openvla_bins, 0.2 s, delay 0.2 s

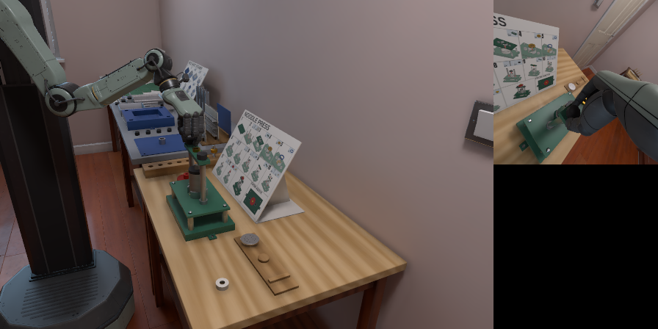R -181 -82 1127, -3 92 40, 74 29 -61, 16, tips 19 30 149, 21 77 151, 8 53 90, -14 48 80. Base. Camera 1397, 3 -91 -40

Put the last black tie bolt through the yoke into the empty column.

128 128 128 128 128 128 1 129 137 126 129 121 124 128 127 125 128 128 125 128 128 128
